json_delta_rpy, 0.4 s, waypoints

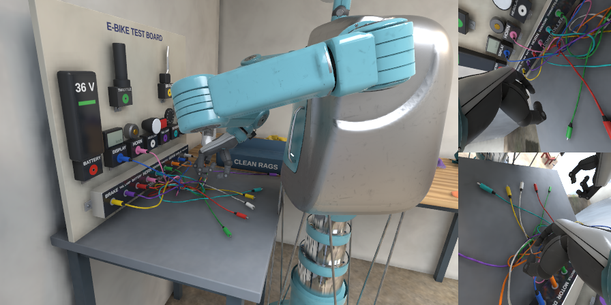R 407 -233 96, 18 -29 -94, -13 94 -31, 12, tips 17 28 106, 17 66 108, 6 43 74. L 349 30 129, 0 36 -93, -100 -1 -1, 12, tips 17 -28 106, 18 -66 108, 6 -44 74. Base. Camera 254 706 429, 7 -95 -30, -100 -8 4

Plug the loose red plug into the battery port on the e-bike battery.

{"right": {"position": {"x": -0.3, "y": 0.1, "z": -0.3}, "thumb": {"thumb_x": 0.6, "thumb_y": 0.1, "thumb_z": 0.3}, "index": {"index_x": 0.0, "index_y": 0.5, "index_z": -0.1}, "middle": {"middle_x": 0.0, "middle_y": 0.8, "middle_z": -0.6}}, "left": {"position": {"x": -46.1, "y": -9.7, "z": -33.2}, "rotation": {"roll": -1.1, "pitch": 0.1, "yaw": 26.2}, "thumb": {"thumb_x": 0.0, "thumb_y": -0.1, "thumb_z": 0.0}, "index": {"index_x": 0.2, "index_y": 0.2, "index_z": -0.2}, "middle": {"middle_x": 0.0, "middle_y": 0.4, "middle_z": 0.1}}, "base": {"forward": 0.2, "left": 0.0, "turn_left": 0.0}}
